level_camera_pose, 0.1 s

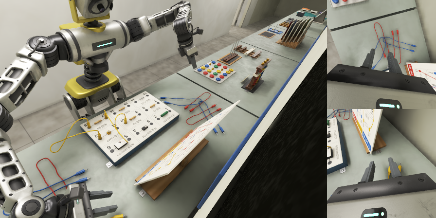R -103 584 203, 75 55 36, 49 -11 -86, 39. L 195 410 818, 45 88 15, 31 0 -95, 37. Base. Camera 1470, 7 67 74, 99 -11 0
R474646301575555536549489414039 L549602455545588515531500405037 B500500500

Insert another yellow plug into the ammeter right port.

R472649296580556521527496404039
